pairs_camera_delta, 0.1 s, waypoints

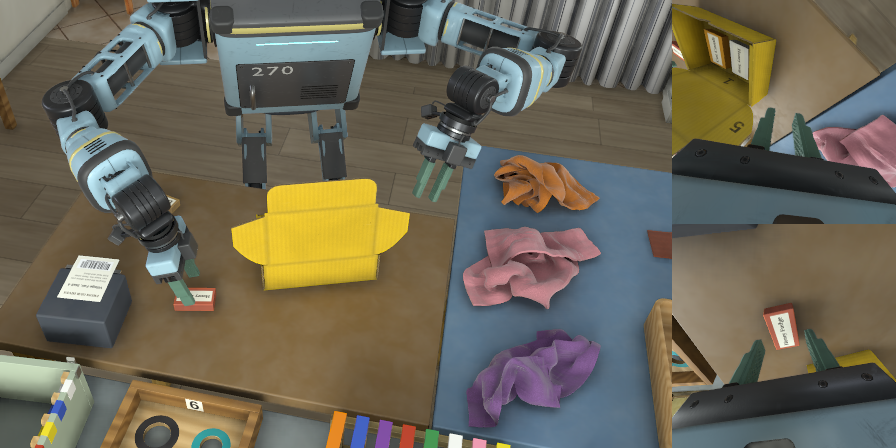R -263 110 1286, 23 69 68, -2 -70 71, 57. L 171 -60 1351, -35 87 34, 89 20 41, 26. Camera 1033, 2 -71 -70

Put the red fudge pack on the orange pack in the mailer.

R: position x=-1 y=+14 z=+14 rotation rx=+0.0 ry=+0.8 rz=+1.0 | L: position x=+0 y=+0 z=+1 rotation rx=+0.3 ry=+0.6 rz=-0.3
